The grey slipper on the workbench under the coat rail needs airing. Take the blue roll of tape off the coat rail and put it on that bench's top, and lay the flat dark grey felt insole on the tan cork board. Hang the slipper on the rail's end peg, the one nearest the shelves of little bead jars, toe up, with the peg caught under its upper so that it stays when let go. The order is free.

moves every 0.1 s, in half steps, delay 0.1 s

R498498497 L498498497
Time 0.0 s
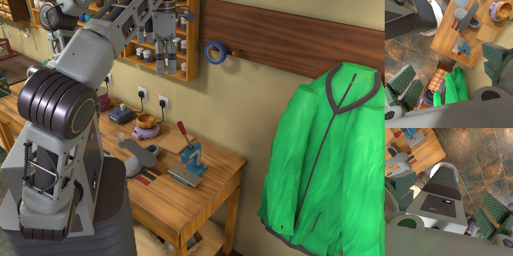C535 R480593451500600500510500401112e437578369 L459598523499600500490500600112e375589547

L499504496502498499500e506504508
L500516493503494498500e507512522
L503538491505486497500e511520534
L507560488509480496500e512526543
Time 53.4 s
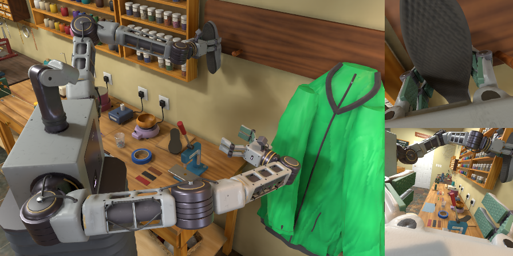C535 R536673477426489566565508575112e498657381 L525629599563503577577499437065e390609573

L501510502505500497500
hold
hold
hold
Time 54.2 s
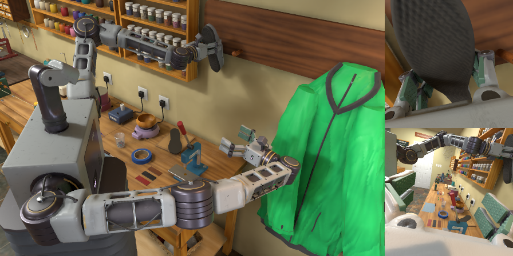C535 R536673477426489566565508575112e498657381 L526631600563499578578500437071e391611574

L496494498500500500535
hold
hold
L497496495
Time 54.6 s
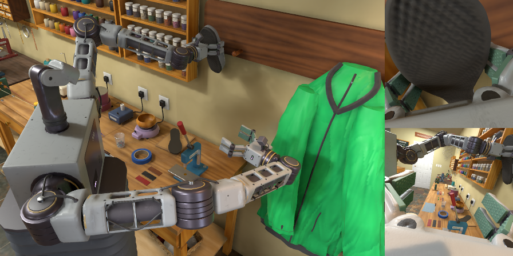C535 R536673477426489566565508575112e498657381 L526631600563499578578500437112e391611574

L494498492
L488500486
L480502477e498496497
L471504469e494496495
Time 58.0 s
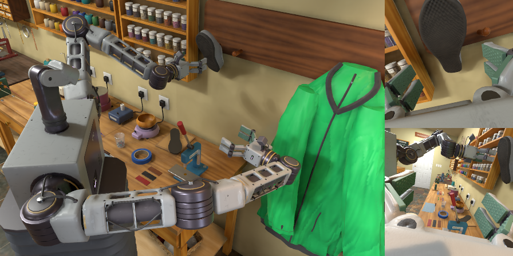C535 R536673477426489566565508575112e498657381 L505641575563499578578500437112e382609571

done
